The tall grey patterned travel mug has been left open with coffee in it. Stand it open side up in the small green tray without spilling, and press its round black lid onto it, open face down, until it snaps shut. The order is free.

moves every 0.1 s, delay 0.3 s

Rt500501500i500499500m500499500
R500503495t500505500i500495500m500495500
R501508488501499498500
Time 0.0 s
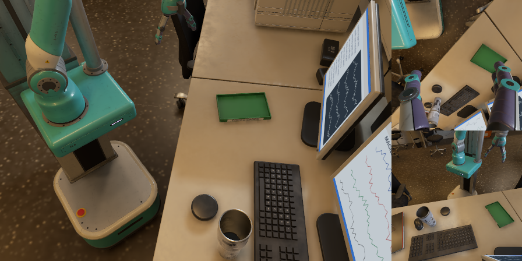C554 R485649449500600500580500559106t500437622i510562623m490562623e424589425

R501514478501498496500t500502500i500499500m500499500
R501520467501498495500t500508502i500494501m500494501
R502525460500498494500t500501500i500501500m500501500
R503528456500498494500t500507501i500494501m500494501
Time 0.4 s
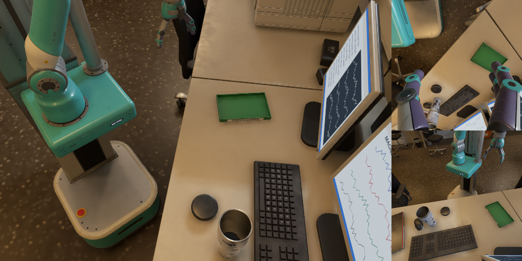C554 R486651445502600501580498560102t500441623i510558624m490558624e423589424

R502530454499498493500t500498499i500501499m500501499
R502530454498498493500t500504501i500496501m500496501
R502530454497498493500t500496499i500503499m500503499
R503530453497498493500i500502499m500502499
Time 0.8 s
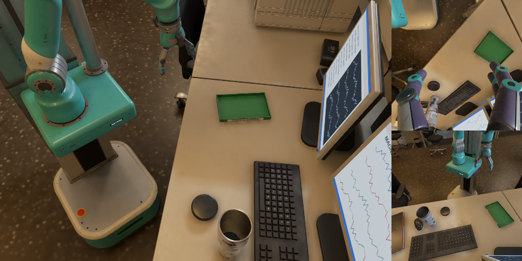C554 R487663427511599502577490563095t500446623i510555624m490555624e419587418

R503530454496498493500
R503530454495498493500
R503530454494497493500
R502530454493497494500
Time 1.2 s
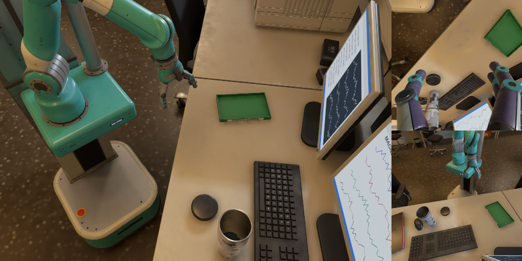C554 R488676407521598499574485565099t500443623i510556623m490556623e419587412

R503530454492498494500
R504531454492498495500
R505532454492497496500
R507532455491496496500
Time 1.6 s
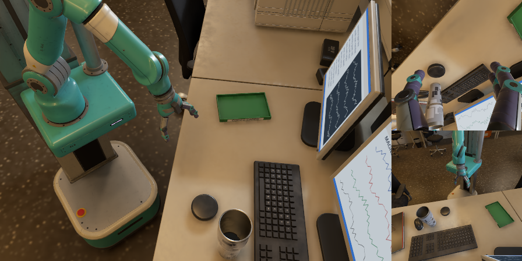C554 R489689387530595492570484570100t500442623i510557623m490557623e425589405

R509533456490494496500
R511534458490493496500
R512533461490492497500
R512530465490492497500
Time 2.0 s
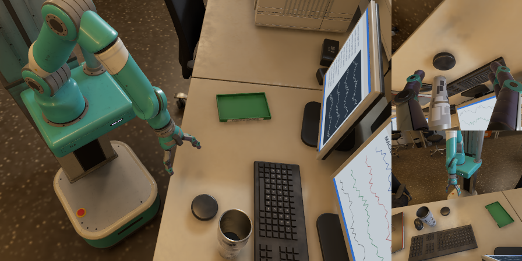C554 R492703367536592483565488575100t500442623i510557623m490557623e434597395

R511523473492494498500
R509516482494496499500
R505510490496497499500
R502504496
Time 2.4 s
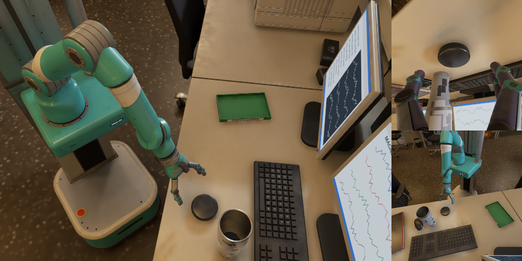C554 R497717351542587475556497583100t500442623i510557623m490557623e443609384

hold
hold
R501501500
R504506499
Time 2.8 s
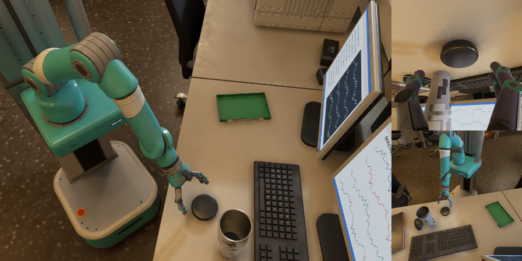C554 R499720347544586473553500585100t500442623i510557623m490557623e446614381

R507512497
R510518495
R511521494
R511520495
R510517496
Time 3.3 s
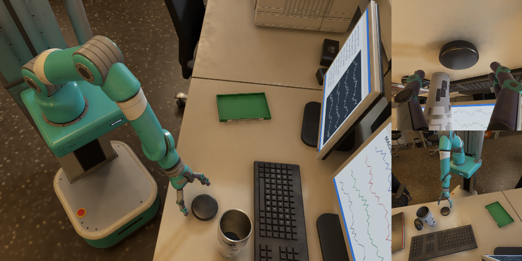C554 R500723347544586473553500585100t500442623i510557623m490557623e447617380

R507513497
R505509497500499500500
R503505498
hold
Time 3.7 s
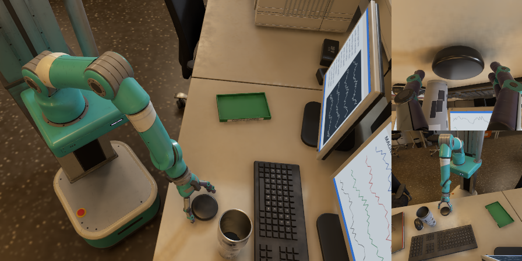C554 R505731345544586473553500585100t500442623i510557623m490557623e452626378

hold
Rt500505500i500495500m500495500
Rt500513500i500487500m500488500
Rm500488500
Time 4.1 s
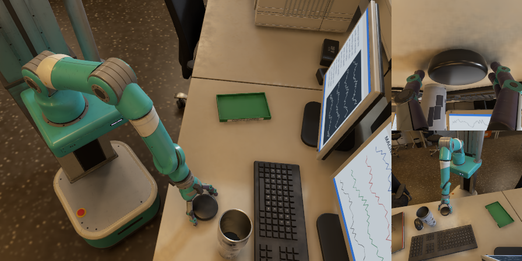C554 R506734344544586473552500585100t500442623i510557623m490557623e453629377

Ri500487500m500488500
Rt500499500i500498500m500501500
Rt500505502i500492501m500493501
Rt500518502i500485502m500485501
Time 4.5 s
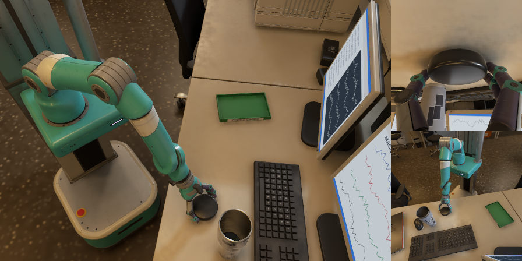C554 R506734344544586473552500585082t500452623i510548623m490547623e453629377

Rt500528500i500478501m500478500
Ri500479500
Rt500529497i500475498m500476498
hold
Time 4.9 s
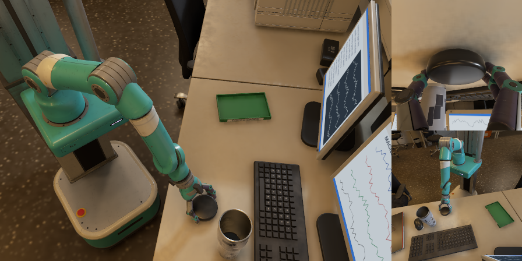C554 R506734344544586473552500585079t500452624i510546623m490545623e453629377

hold
hold
R500493499
R500483499
R499470500
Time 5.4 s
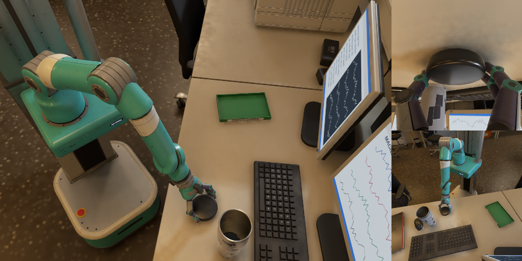C554 R506734344544586473552500585077t500453623i510545623m490544623e453629377

R499460500
R500453500
R501449500
R500448500
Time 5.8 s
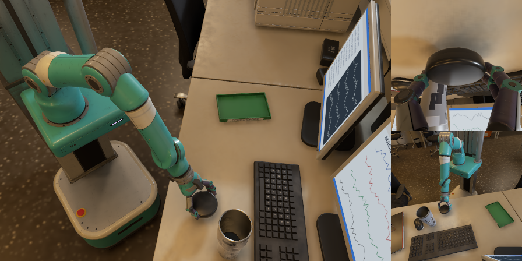C554 R506724344544586473552500585076t500453623i510544623m490543623e450623378

R500448500
R501447499
R502447497
R505449491500501500500
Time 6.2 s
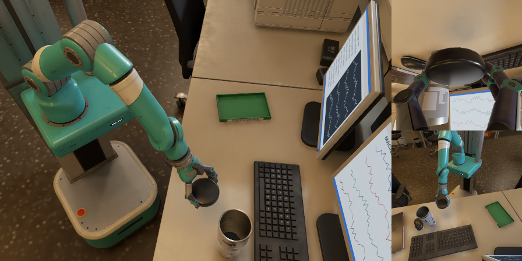C554 R506702344544586473552500585077t500453623i510544623m490543623e442609383

R509453484500502500500
R515465472500504500500
R521478462500505500500
R523493458500504500500
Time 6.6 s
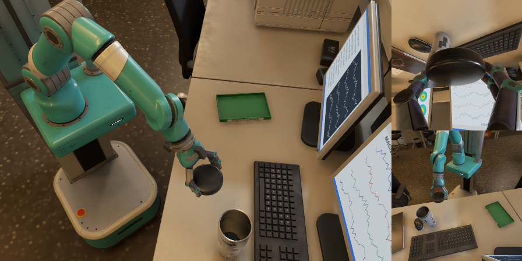C554 R508679341544586472553500585077t500453623i510544623m490543623e434600388

R522503460500504500500
R519507465499504499500
R516507471499503499500
R511506479
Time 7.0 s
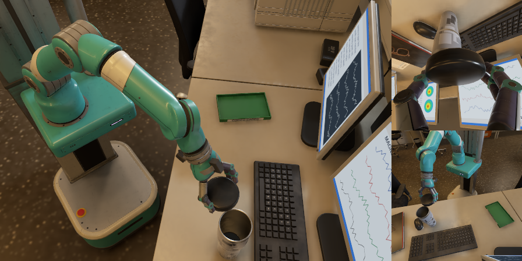C554 R516671325541586471558500581077t500453623i510544623m490543623e439607381

R508504485
R505501492
hold
hold
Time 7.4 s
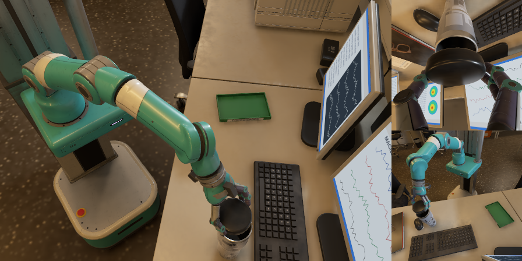C554 R522674314540586469561500579077t500452623i510544623m490543623e447623373

R500500500500501500500
hold
hold
R501506501
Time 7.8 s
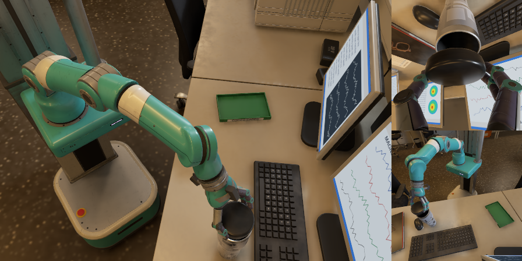C554 R523674313541586469561500579077t500453623i510544623m490543623e448628371

R501512502
R501514503500499500500
R501512502
R501510501
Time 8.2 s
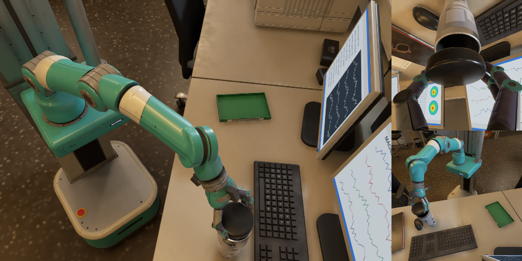C554 R523676313540586468562500579078t500452623i510545623m490543623e448628371

R500509500
R500507500
R500505500
R500506500
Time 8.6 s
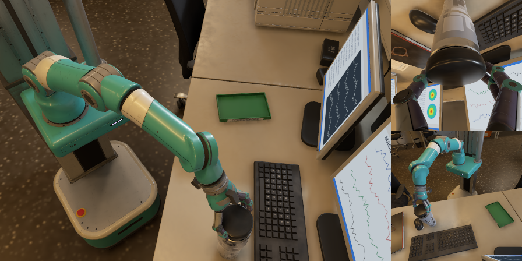C554 R524682314541586469561500579078t500452623i510545623m490543623e448628372

R500508500500500500500
R500509500
R500510500
hold
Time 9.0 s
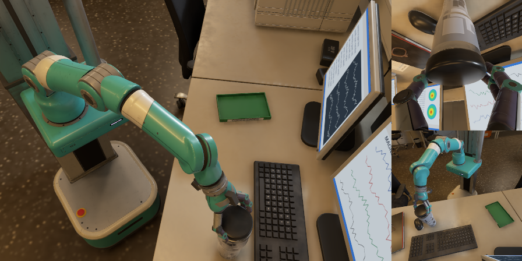C554 R524683314541585468561500579078t500452622i510545623m490544623e449628371

hold
R501505499
R500501499
R500498500
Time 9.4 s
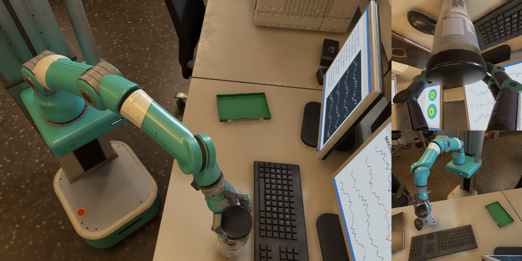C554 R523683314542585469561499579078t500453622i510545623m490544623e448627371

R500496500
R500496500
hold
hold
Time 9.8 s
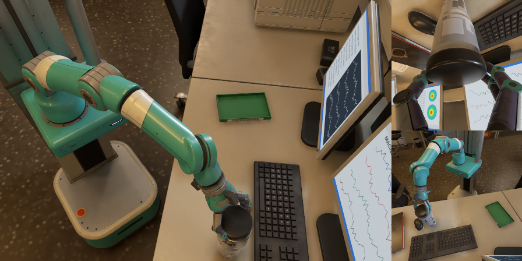C554 R523682314541586469561499579078t500452622i510545623m490544623e448628371

hold
R501498499
R501497499501500500500
R501499499502500500500
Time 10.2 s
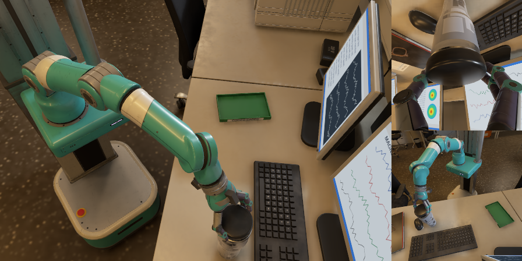C554 R523682314541586469561500579078t500452622i510545623m490544623e448627372

R501500499502500499500
R500503499
R500505499501500500500
R500505499
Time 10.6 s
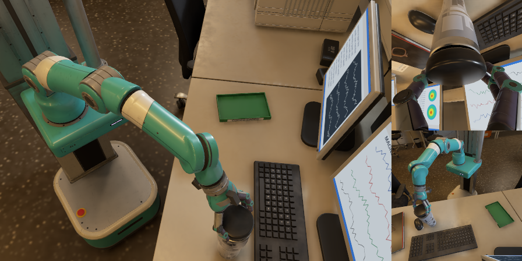C554 R524681313541586470561498579078t500452622i510545623m490544623e449629371

R500506499
R500507500
R500509500
R500512500
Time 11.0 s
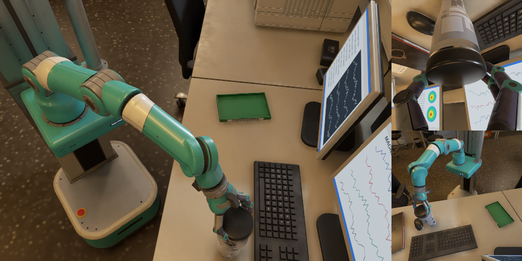C554 R524683313541586471561497579078t500453622i510545623m490544623e449631370

R501513500
R501513500
hold
hold
